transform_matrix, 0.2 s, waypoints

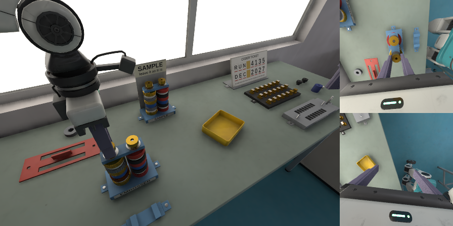R 328 -366 1172, 0 0 -100, -100 3 0, 128. L 380 128 1029, -1 0 -100, -91 -40 1, 31. Base. Head -4 41. Camera 154 -6 1328, 75 -6 -66, -8 -100 0
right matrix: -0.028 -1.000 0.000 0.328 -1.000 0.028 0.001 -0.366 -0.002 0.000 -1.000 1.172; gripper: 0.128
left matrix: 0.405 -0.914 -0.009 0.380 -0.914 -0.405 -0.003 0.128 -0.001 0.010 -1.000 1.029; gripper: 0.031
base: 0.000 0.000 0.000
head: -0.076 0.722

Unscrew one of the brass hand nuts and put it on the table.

right matrix: -0.028 -1.000 0.001 0.328 -1.000 0.028 0.002 -0.367 -0.002 -0.001 -1.000 1.172
left matrix: 0.543 -0.840 0.000 0.381 -0.840 -0.543 -0.004 0.127 0.004 0.002 -1.000 1.030; gripper: 0.020
